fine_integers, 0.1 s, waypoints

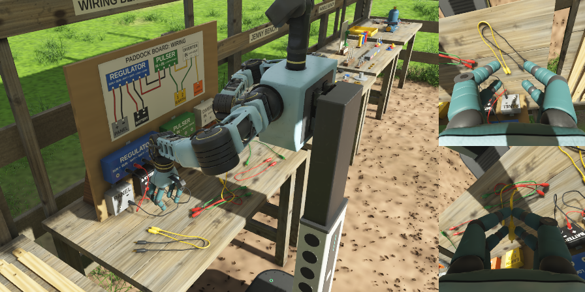R 290 68 242, 1 1 -100, 56 83 1, 0, tips 19 -8 129, 19 7 129, -19 11 130, -19 -12 131. L 296 402 236, 7 -1 -100, 17 99 0, 35, tips 19 26 131, 19 -26 131, -19 -26 131, -19 26 131. Base. Camera -411 1101 992, 50 -71 -49, -82 -57 -2
28998,6772,24186,9165,29926,172,0,1883,-803,12936,1857,746,12895,-1857,1110,12976,-1857,-1203,13059,29589,40201,23584,2616,30645,-30,3542,1852,2580,13123,1857,-2583,13112,-1857,-2613,13096,-1857,2608,13099,0,0,0

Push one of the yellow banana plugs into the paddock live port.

27815,7301,29540,9178,29971,58,0,1879,723,12148,1857,-1460,11604,-1857,-1590,11561,-1857,1539,11565,29595,40216,23585,2616,30644,-30,3559,1852,2550,13120,1857,-2584,13097,-1857,-2577,13079,-1857,2573,13082,19,33,1
